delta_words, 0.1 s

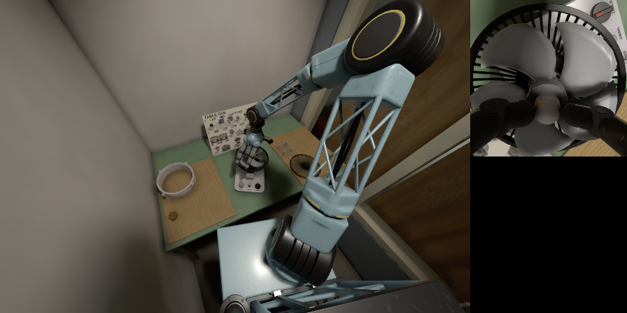R 103 721 603, -1 100 -2, -55 -3 -83, 25, tips 0 -25 158, 30 120 161, 0 23 160, -30 124 158. Base. Camera 1700, 0 78 62, 100 0 0

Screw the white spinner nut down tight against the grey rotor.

R right 0 ccw 12 close 4t500500500i500505496m500495500r500500500 B500500500
